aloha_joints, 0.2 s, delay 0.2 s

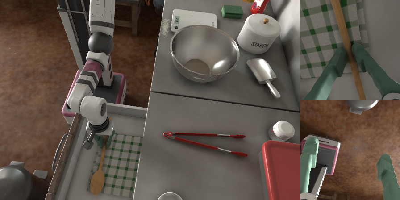R joints 50 5 53 9 -101 11, 562 -212 864, 0 0 -100, 0 -100 0, 100. L joints 37 7 52 4 -78 10, 546 272 766, 16 7 -98, 6 -100 -6, 10. Torso joints 782. Camera 829 445 1572, -53 -3 -85, -13 99 5
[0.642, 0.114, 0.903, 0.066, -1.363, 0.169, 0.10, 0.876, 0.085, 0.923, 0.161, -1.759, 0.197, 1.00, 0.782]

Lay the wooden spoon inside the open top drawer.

[0.650, 0.113, 0.853, 0.065, -1.320, 0.170, 0.00, 0.876, 0.085, 0.924, 0.161, -1.760, 0.197, 1.00, 0.782]
